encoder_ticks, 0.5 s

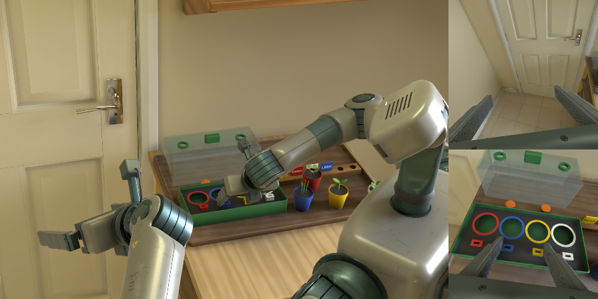R joints 71 47 -90 125 -143 103 112, 596 -298 58, 50 -36 -79, -59 -81 0, 82. L joints 17 103 19 144 84 -60 -130, 483 345 441, 82 -18 -54, -25 -97 -6, 128. Torso joints 719. Base. Camera -250 1006 1248, 47 -69 -56, -81 -59 5
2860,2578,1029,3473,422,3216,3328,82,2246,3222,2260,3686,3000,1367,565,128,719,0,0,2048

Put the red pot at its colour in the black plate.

2867,2582,1034,3480,431,3221,3325,99,2246,3222,2260,3686,3000,1367,565,128,719,0,0,2048
